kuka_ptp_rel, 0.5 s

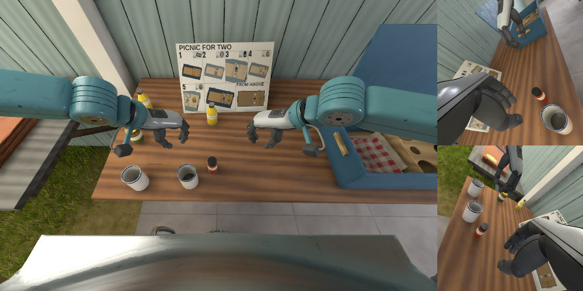R joints 75 56 -83 129 63 -55 22, 386 -123 222, 0 -1 -100, 58 82 -1, 24, tips 15 27 124, 21 67 126, 4 66 125. L joints 110 52 -123 129 62 -35 35, 386 126 222, 0 0 -100, -57 82 0, 24, tips 15 -28 124, 21 -66 125, 4 -66 125. Torso joints 386. Base. Head 0 57. Camera 113 1 628, 54 0 -84, 0 -100 0

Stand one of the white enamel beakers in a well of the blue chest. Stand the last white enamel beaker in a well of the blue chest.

R: PTP_REL {A1 -0.01, A2 0.06, A3 0.01, A4 0.12, A5 -0.06, A6 -0.02, A7 0.07}
R: GRIP(24.5)
L: PTP_REL {A1 0.00, A2 0.04, A3 0.03, A4 0.12, A5 -0.12, A6 -0.07, A7 0.12}
L: GRIP(23.5)
SET_base({forward -9.9, left 86.5, turn_left 0.20})
